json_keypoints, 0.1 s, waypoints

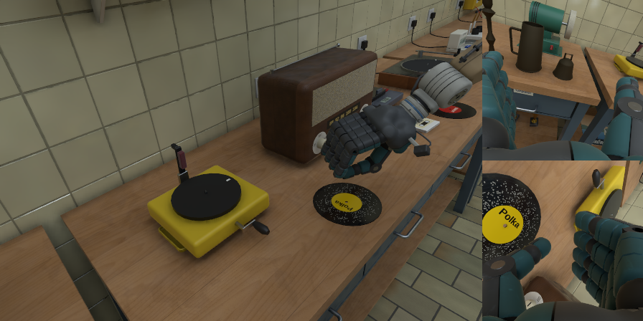R 235 -441 131, 75 5 -66, 64 19 74, 33, tips 0 -31 180, 43 27 183, 14 27 183, -14 27 183, -43 27 183. L 564 334 149, 70 -71 -7, -67 -69 27, 156, tips 0 97 180, 43 -93 183, 14 -93 183, -14 -93 183, -43 -93 183. Camera 422 196 559, 8 -84 -53, -100 -3 -9
{"right": {"points": [145.1, -446.9, 210.5, 217.8, -446.4, 111.4, 252.0, -436.2, 150.7], "thumb": [0.0, -31.4, 180.2], "index": [42.7, 27.4, 183.3], "middle": [14.2, 27.4, 183.3], "ring": [-14.2, 27.4, 183.3], "little": [-42.7, 27.4, 183.3]}, "left": {"points": [479.8, 418.6, 158.0, 505.3, 272.6, 173.0, 623.3, 395.1, 125.9], "thumb": [0.0, 96.6, 180.2], "index": [42.7, -93.4, 183.4], "middle": [14.2, -93.4, 183.4], "ring": [-14.2, -93.4, 183.4], "little": [-42.7, -93.4, 183.4]}}

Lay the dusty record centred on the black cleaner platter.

{"right": {"points": [152.2, -446.6, 207.9, 216.9, -448.5, 103.3, 254.7, -440.4, 140.3], "thumb": [0.0, -31.1, 180.0], "index": [42.7, 27.4, 183.6], "middle": [14.2, 27.4, 183.6], "ring": [-14.2, 27.4, 183.6], "little": [-42.7, 27.4, 183.6]}, "left": {"points": [480.0, 417.5, 158.1, 505.6, 271.5, 173.1, 623.6, 393.9, 126.1]}}
